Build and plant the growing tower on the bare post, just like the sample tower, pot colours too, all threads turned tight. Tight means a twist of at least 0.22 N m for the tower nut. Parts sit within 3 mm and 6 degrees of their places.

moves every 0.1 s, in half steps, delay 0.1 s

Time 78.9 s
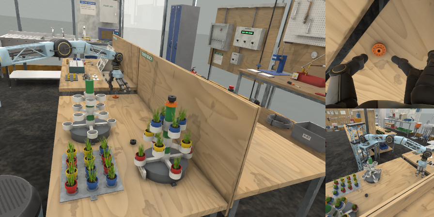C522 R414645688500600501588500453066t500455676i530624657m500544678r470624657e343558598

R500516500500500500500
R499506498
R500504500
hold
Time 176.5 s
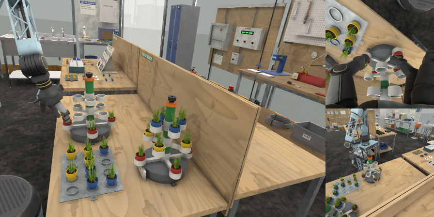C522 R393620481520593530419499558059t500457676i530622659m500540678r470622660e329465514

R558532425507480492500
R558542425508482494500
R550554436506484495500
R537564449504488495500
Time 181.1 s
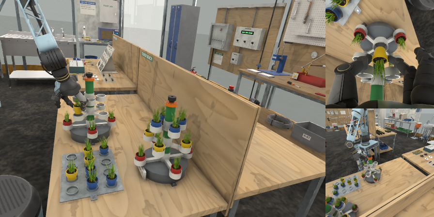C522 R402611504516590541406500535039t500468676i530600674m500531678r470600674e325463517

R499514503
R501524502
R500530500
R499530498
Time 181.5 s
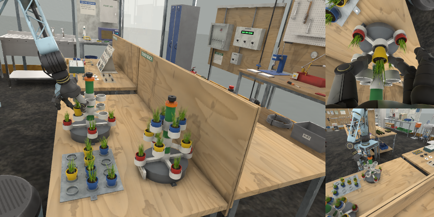C522 R402614505515590541406500534039t500468676i530600674m500531678r470600674e327465518

R499522498t500504499m500495499
R500512500t500501500m500498500
R501506502t500499500m500501500
hold
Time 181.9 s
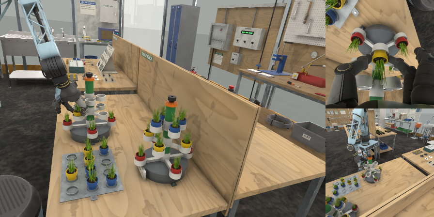C522 R402619504515590541406500535040t500468676i530600674m500531678r470600674e331467518

R500500500t500499500m500501500
Rt500498500m500501500
Rt500496500m500503500
Rt500492500i500508496m500507500r500508495
Rt500492500i500515491m500507500r500516490
Ri500516490r500516490
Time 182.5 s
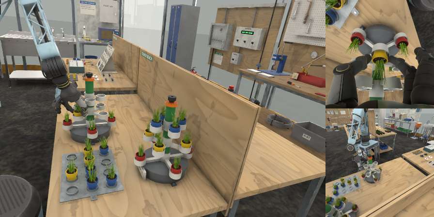C522 R402619504515590541406500535048t500464676i530601673m500535678r470601673e331467518

Ri500515489r500515489
Ri500511491r500510492
R499488494i500508494r500508494
R494472485i500505496
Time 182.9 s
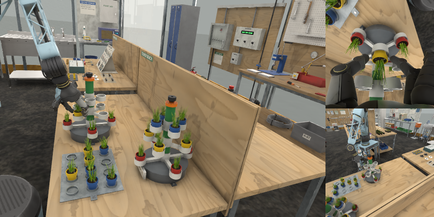C522 R402619504515590541406500535058t500458676i530621660m500540678r470621660e331467518

R493470465r500502498
R495478446498498501500
R515498425496492502500r500502498
R540514409492486502500r500504496
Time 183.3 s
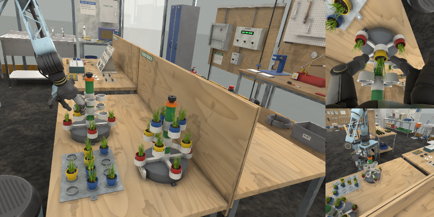C522 R401613496515590541406500533059t500458676i530625657m500540678r470621660e331466514

R566528402490478503500
R580534402488472504500
R585542404486470503500
R587548407485470501500r500503497
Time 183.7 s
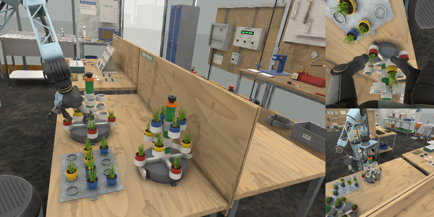C522 R415619475506593536401500516059t500458676i530625657m500540678r470622659e351481510

R580558415487476500500
R568568424490482498500
R545574440492488497500
R523576457
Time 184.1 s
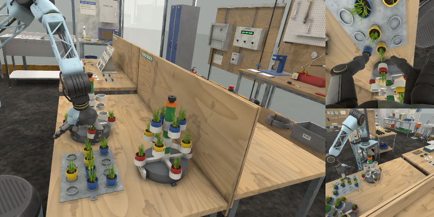C522 R431632457499596529400499499059t500458676i530625657m500540678r470621660e368498502

R508564476r500503497
R501546488
R499526498
R500510500499500498500r500503497
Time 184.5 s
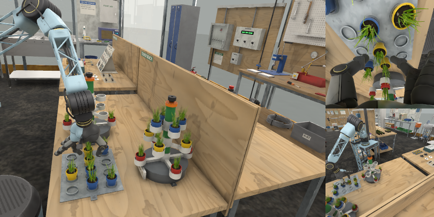C522 R432645452499596528400499498059t500458676i530625657m500540678r470620661e373505499

hold
hold
Rr500503497
hold
Rr500503497
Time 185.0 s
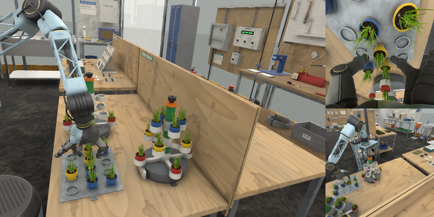C522 R432645452499596527400500498059t500458676i530625657m500540678r470618663e373505499

R500504500r500503497
R501512502t500501500r500507494
R501518502t500504500m500496500
R498520501t500502500i500499501r500507494
R498516501t500501500i500500499m500499500
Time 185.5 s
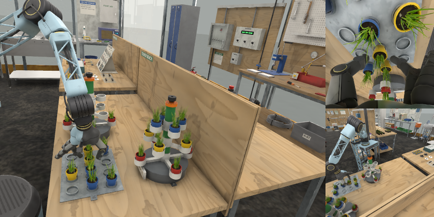C522 R433648452499596527400500498056t500459676i530625657m500539678r470622659e374507498

R500512500t500502500i500500499m500498500
R500508500t500506500i500501499m500495500r500501499
Rt500509500m500492500
Rt500501500m500498500
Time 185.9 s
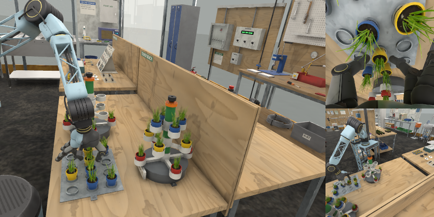C522 R432651452499596528400500498049t500462676i530625656m500535678r470624658e375508498

Rt500504499i500496504m500494499r500499501
Rt500505499i500493506m500492498r500495504
Ri500493506r500492506
Ri500492506r500492507
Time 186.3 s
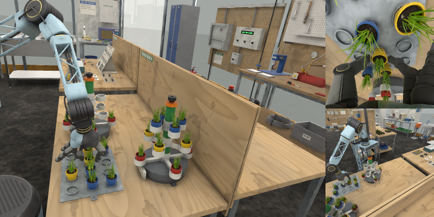C522 R432651452499596527400500498042t500466676i530622659m500531678r470622660e375508498

R501484502t500505499i500492506r500492506
R501462502i500492506r500492505
R510434511500496500500i500492505r500493504
R522412520500492500500i500492505r500494504e475466526
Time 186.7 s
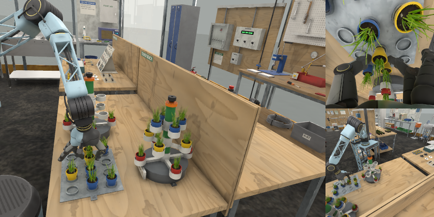C522 R433647453500596527400500498041t500466676i530613666m500531678r470611668e373506499

R528402540500478500500i500492505r500493504
R524402560500460500500i500492504r500493504
R519412576500446500500r500496502
R510426589501436502500r500497501
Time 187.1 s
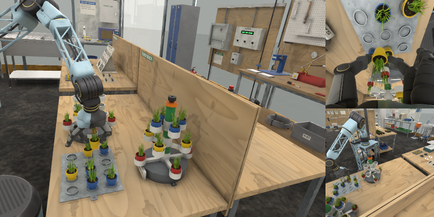C522 R438625462494596526403501477041t500466676i530602673m500531678r470602673e365495507

R503442600501430502500
R498452605500430500500
R496460608500430500500
R495464611501432502500
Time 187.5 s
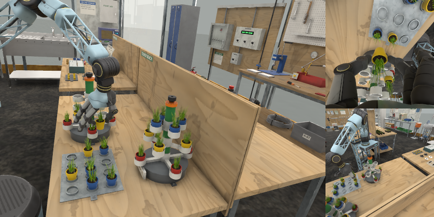C522 R438614480483596521422500437041t500466676i530600673m500531678r470600674e361491514

R491472613501440502500
R489476616500448500500
R482486604500464500500
R479500585501482502500
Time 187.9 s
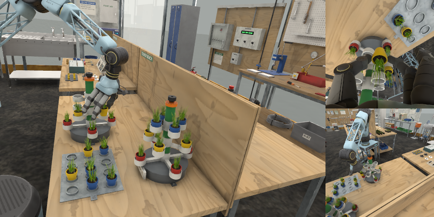C522 R436607507475596510461500408041t500466676i530600673m500531678r470600673e353486527

R484514551501494502500
R488520524
R493516508
R498508501
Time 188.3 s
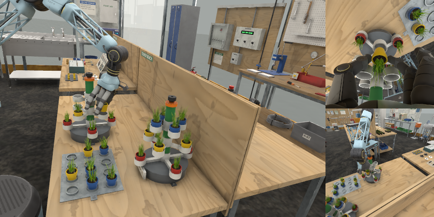C522 R433610517474596509466500406041t500466676i530600673m500531678r470600673e352486530

R500502500
hold
hold
R499504498
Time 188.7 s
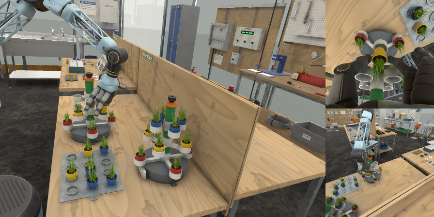C522 R433611517474596509466500406041t500466676i530600673m500531678r470600673e352487530

R499512498
R499524498
R500530500
R500530500
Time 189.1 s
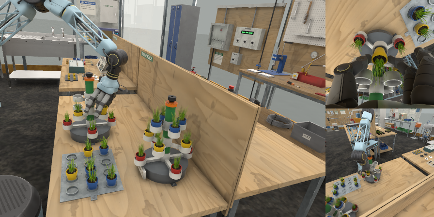C522 R433614517474596509466500406041t500466676i530600673m500531678r470600673e353488531

R499522498t500504499m500495499
R499512498t500501500m500498500
R500504500t500499500m500501500
hold
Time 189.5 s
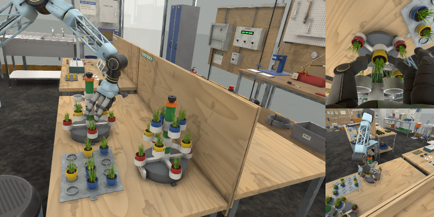C522 R432618517474596509466500406042t500466676i530600673m500531678r470600673e355490531

Rt500499500m500501500
Rt500498500m500501500
Rt500496500m500503500
Rt500493500i500508496m500507500r500508496
Ri500514492m500507500r500516490
R500500500t500495500i500516490r500519488
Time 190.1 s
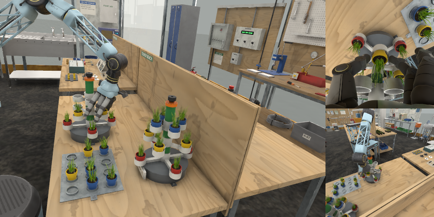C522 R433618517474596509466500406054t500460676i530606670m500538678r470607670e355490531

Ri500515490m500503500r500514490
R502494499i500512491r500510492
R505480497r500506495
R514470493i500503497
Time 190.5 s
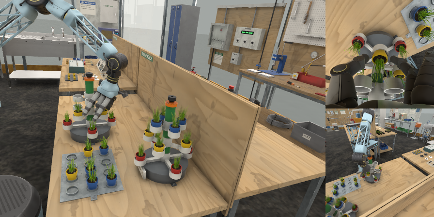C522 R433617516474596509466500406059t500458676i530622659m500540678r470622659e355489531

R527472483i500503497
R538484469r500501499
R541496449i500505496
R529506431502498499500
